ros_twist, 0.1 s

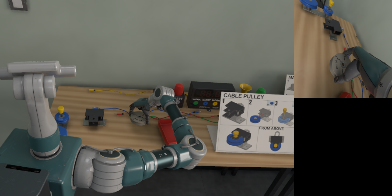R 602 -213 881, 1 1 -100, 48 88 1, 85, tips 15 -3 125, 24 97 126, 6 96 125, -10 41 61, -21 40 55. Base. Camera -401 -267 1778, 79 2 -61, 11 -99 10

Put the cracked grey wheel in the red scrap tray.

twist: {linear: {x: -0.001, y: -0.220, z: 0.030}, angular: {x: -0.01, y: 0.03, z: -0.24}}
gripper: {position: 0.069}
thumb: {thumb_x: 0.000, thumb_y: 0.010, thumb_z: 0.000}
index: {index_x: 0.000, index_y: 0.000, index_z: 0.000}
middle: {middle_x: 0.000, middle_y: -0.011, middle_z: 0.001}
ring: {ring_x: 0.000, ring_y: 0.000, ring_z: 0.000}
little: {little_x: 0.000, little_y: 0.000, little_z: 0.000}
cmd_vel: {linear: {x: 0.000, y: 0.000}, angular: {z: 0.00}}
